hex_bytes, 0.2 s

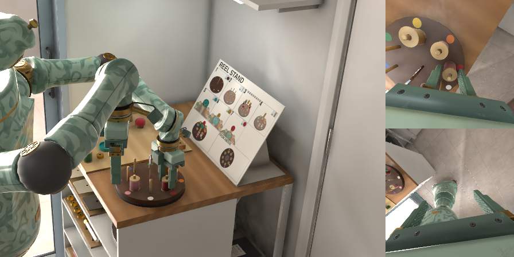R -131 720 1154, 0 100 0, 5 0 -100, 110. L -27 1029 1566, 1 100 0, 61 0 -79, 40. Base. Camera 1086, 2 47 88, 100 -5 0

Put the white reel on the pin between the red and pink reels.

8008008008008008000008017FE74F800800800955800800800
